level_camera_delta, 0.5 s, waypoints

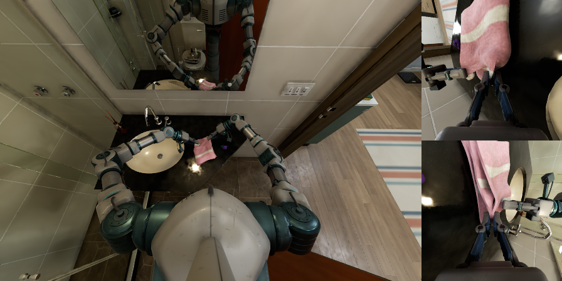R -5 844 464, -77 57 -29, -53 -82 -19, 5. L -102 858 436, 71 70 5, -70 71 -5, 9. Base. Head 0 62. Camera 1771, 0 88 47, 100 0 0

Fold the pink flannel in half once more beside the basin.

R504497512494502515495 L499500499500500500496 B500500500 E500500
